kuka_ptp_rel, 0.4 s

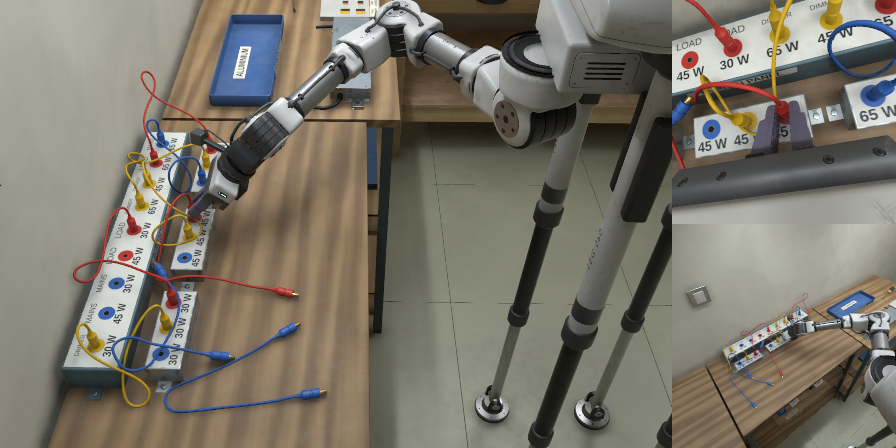R joints 61 88 -102 113 46 -58 67, 831 -35 884, 65 1 -76, 1 -100 0, 13. Torso joints 662. Base. Camera 516 976 1804, 3 -73 -69, -100 -4 -1

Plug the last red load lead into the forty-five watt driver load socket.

PTP_REL {A1 -0.21, A2 -1.45, A3 -1.02, A4 -0.74, A5 -1.67, A6 0.43, A7 0.14}
GRIP(0.0)
